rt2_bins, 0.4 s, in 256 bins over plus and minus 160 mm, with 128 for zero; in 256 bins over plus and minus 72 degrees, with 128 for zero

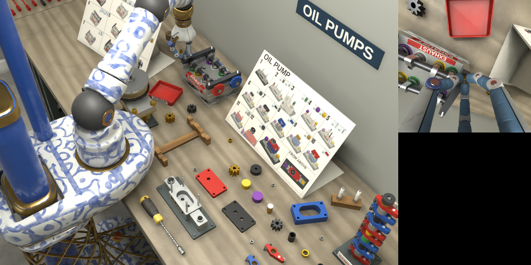R 551 325 115, 0 0 -100, 6 100 0, 7, tips 0 -11 146, 10 6 146, -10 6 146. Base. Camera -187 -869 1236, 38 55 -74, 83 -56 1

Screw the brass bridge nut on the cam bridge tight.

0 128 128 128 128 128 104 244 128 128 129 128 128 128 128 128 129 128 128 128
